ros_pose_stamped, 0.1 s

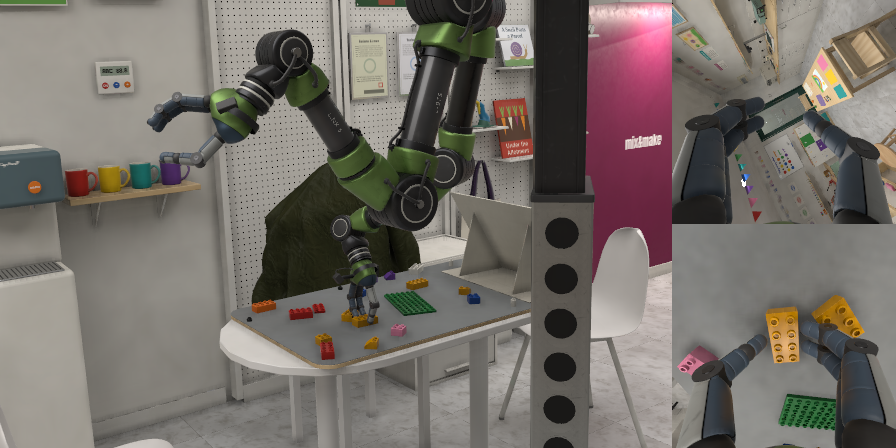R 384 -253 768, 0 0 -100, 71 -71 0, 37, tips 0 -28 146, 12 26 146, -12 26 146. L 491 550 1322, 91 28 -29, -39 38 -84, 43, tips 0 30 145, 12 -29 146, -12 -29 146. Base. Camera -111 1639 1422, 28 -94 -20, -96 -28 -4
right_pose: {position: {x: 0.3837, y: -0.2534, z: 0.7677}, orientation: {x: 0.924, y: 0.383, z: 0.000, w: 0.001}}
right_gripper: {position: 0.0366}
right_thumb: {thumb_x: 0.0000, thumb_y: -0.0276, thumb_z: 0.1457}
right_index: {index_x: 0.0115, index_y: 0.0260, index_z: 0.1465}
right_middle: {middle_x: -0.0115, middle_y: 0.0261, middle_z: 0.1465}
left_pose: {position: {x: 0.4907, y: 0.5504, z: 1.3218}, orientation: {x: -0.509, y: 0.623, z: -0.224, w: 0.551}}
left_gripper: {position: 0.0428}
left_thumb: {thumb_x: 0.0000, thumb_y: 0.0305, thumb_z: 0.1453}
left_index: {index_x: 0.0115, index_y: -0.0294, index_z: 0.1463}
left_middle: {middle_x: -0.0115, middle_y: -0.0294, middle_z: 0.1463}
base: {forward: 0.0000, left: 0.0000, turn_left: 0.000}

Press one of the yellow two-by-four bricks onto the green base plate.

right_pose: {position: {x: 0.3836, y: -0.2533, z: 0.7677}, orientation: {x: 0.924, y: 0.383, z: 0.000, w: 0.001}}
right_gripper: {position: 0.0257}
right_thumb: {thumb_x: 0.0000, thumb_y: -0.0210, thumb_z: 0.1457}
right_index: {index_x: 0.0115, index_y: 0.0211, index_z: 0.1465}
right_middle: {middle_x: -0.0115, middle_y: 0.0211, middle_z: 0.1465}
left_pose: {position: {x: 0.4908, y: 0.5506, z: 1.3218}, orientation: {x: -0.509, y: 0.623, z: -0.224, w: 0.551}}
left_gripper: {position: 0.0431}
left_thumb: {thumb_x: 0.0000, thumb_y: 0.0302, thumb_z: 0.1455}
left_index: {index_x: 0.0115, index_y: -0.0297, index_z: 0.1463}
left_middle: {middle_x: -0.0115, middle_y: -0.0297, middle_z: 0.1463}
base: {forward: 0.0000, left: 0.0001, turn_left: 0.000}
